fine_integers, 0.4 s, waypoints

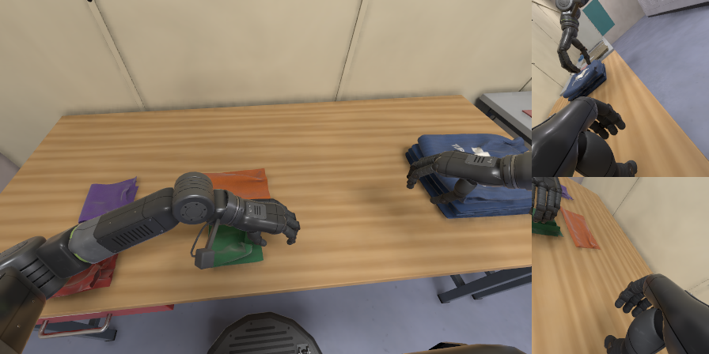R 349 -400 972, 14 12 -98, 75 64 18, 41, tips 14 19 124, 21 75 125, 4 75 126, -13 76 122, -28 78 109. L 297 -56 898, -1 -24 -97, 3 97 -24, 46, tips 14 -16 124, 21 -77 125, 4 -77 125, -13 -77 121, -28 -80 110. Base. Head -6 49. Camera 84 -10 1389, 63 -7 -77, -10 -99 0
34876,-39989,97186,12816,27723,2522,4112,1448,1894,12425,2098,7472,12536,368,7541,12557,-1293,7599,12163,-2788,7786,10932,29741,-5579,89773,-564,-31115,3785,4578,1442,-1627,12430,2116,-7715,12528,392,-7696,12529,-1273,-7733,12142,-2779,-7998,10960,0,0,0,-1004,8486

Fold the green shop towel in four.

34879,-39982,97184,12818,27730,2519,4102,1462,1906,12427,2093,7391,12532,372,7500,12552,-1288,7524,12163,-2778,7723,10930,30248,-4217,89906,-493,-31187,3113,4285,1520,-2049,12431,2115,-7486,12528,397,-7688,12523,-1273,-7433,12142,-2779,-7586,10960,0,-9,0,-1002,8483
